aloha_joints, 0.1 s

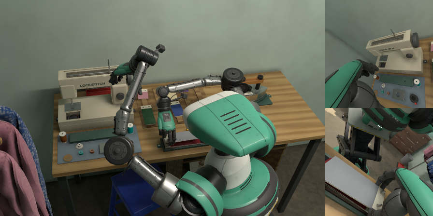R joints 118 47 -101 103 135 -85 -91, 431 -106 832, -1 2 -100, -80 60 2, 51, tips 14 14 124, 24 79 125, 7 79 125, -10 43 56, -22 42 51. L joints 129 15 -56 79 67 -115 54, 549 26 1156, 0 0 -100, -100 0 0, 96, tips 15 12 123, 21 -106 124, 4 -106 125, -13 -107 122, -28 -104 102. Torso joints 114. Base. Camera -183 771 1986, 45 -59 -67, -78 -63 4
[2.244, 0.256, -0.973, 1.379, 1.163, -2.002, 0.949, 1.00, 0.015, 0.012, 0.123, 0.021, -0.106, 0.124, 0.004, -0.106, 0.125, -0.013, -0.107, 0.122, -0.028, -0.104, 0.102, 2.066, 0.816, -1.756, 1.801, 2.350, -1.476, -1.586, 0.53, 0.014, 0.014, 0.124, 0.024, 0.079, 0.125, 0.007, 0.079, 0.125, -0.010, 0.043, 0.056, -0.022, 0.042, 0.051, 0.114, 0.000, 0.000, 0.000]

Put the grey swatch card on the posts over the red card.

[2.249, 0.254, -0.971, 1.377, 1.164, -2.005, 0.948, 1.00, 0.015, 0.012, 0.123, 0.021, -0.106, 0.124, 0.004, -0.106, 0.125, -0.013, -0.107, 0.122, -0.028, -0.104, 0.102, 2.055, 0.817, -1.777, 1.806, 2.335, -1.450, -1.601, 0.37, 0.017, 0.037, 0.120, 0.023, 0.066, 0.123, 0.006, 0.068, 0.123, -0.010, 0.043, 0.056, -0.022, 0.042, 0.051, 0.113, 0.000, 0.000, 0.000]
